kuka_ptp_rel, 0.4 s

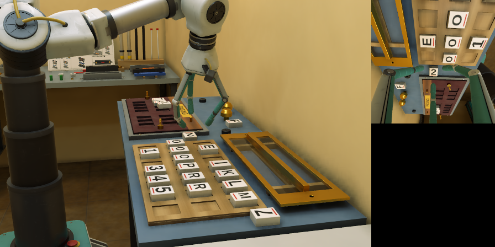R joints -6 34 5 114 55 -99 -129, 395 -343 72, 5 34 -94, -80 58 17, 57, tips 0 -35 199, 30 18 199, -30 17 199. Torso joints 524. Base. Camera 26 -1263 360, 34 90 -29, 94 -35 0

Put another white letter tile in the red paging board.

PTP_REL {A1 0.03, A2 5.24, A3 6.31, A4 -9.92, A5 4.43, A6 0.89, A7 -8.71}
GRIP(57.3)
SET_torso({t1 0.9})
